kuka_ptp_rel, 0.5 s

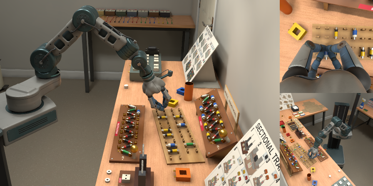R joints -14 70 39 97 -6 18 125, 549 -383 64, 33 -31 -89, -94 -9 -32, 10, tips 0 -10 152, 8 0 151, 0 19 156, -20 0 156. Torso joints 582. Base. Camera -587 -1161 794, 70 57 -44, 64 -77 1

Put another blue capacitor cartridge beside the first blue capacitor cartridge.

PTP_REL {A1 -3.95, A2 9.81, A3 -16.15, A4 15.14, A5 -4.92, A6 4.13, A7 -35.22}
GRIP(0.0)
